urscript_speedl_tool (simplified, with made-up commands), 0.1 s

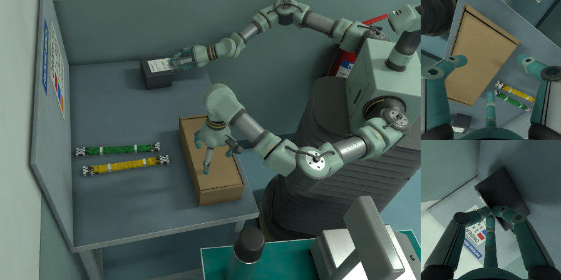R -61 997 1265, -94 34 -6, 22 48 -85, 4, tips 0 -9 148, 9 5 148, -10 5 147. L 87 904 705, 0 100 0, -27 0 -96, 95, tips 0 58 147, 46 -27 146, -48 -28 147. Base. Camera 1077, 7 76 65, 100 -9 0

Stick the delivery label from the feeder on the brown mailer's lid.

right: speedl(in_tool([0.000, 0.000, 0.000, 0.00, 0.00, 0.00]), a=5)
right: rq_move(255)
right: set_thumb([0.000, 0.000, 0.000])
right: set_index([0.000, 0.000, 0.000])
right: set_middle([0.018, 0.000, 0.002])
left: speedl(in_tool([-0.014, -0.009, 0.003, 0.00, 0.00, 0.00]), a=5)
left: rq_move(99)
left: set_thumb([0.000, 0.000, 0.000])
left: set_index([-0.015, 0.009, 0.000])
left: set_middle([0.012, 0.000, 0.000])
set_base([0.000, 0.000, 0.00])
